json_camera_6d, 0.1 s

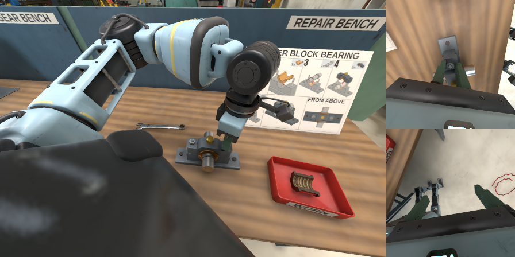R 393 270 -51, 0 69 73, 69 53 -50, 110. L 101 40 370, 0 69 73, -53 61 -58, 24. Base. Head 46 47. Camera 403, 0 -69 -73
{"right": {"position": [0.393, 0.270, -0.051], "rotation": [0.723, -0.504, 0.473, 0.691, 0.526, -0.496], "gripper": 0.110}, "left": {"position": [0.101, 0.040, 0.370], "rotation": [0.845, 0.391, -0.364, -0.534, 0.614, -0.581], "gripper": 0.024}, "base": [0.000, 0.000, 0.000], "head": [0.808, 0.815]}

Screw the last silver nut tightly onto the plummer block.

{"right": {"position": [0.393, 0.270, -0.051], "rotation": [0.723, -0.504, 0.473, 0.691, 0.526, -0.496], "gripper": 0.110}, "left": {"position": [0.101, 0.040, 0.370], "rotation": [0.995, 0.076, -0.067, -0.101, 0.723, -0.684], "gripper": 0.024}, "base": [0.000, 0.000, 0.000], "head": [0.808, 0.815]}
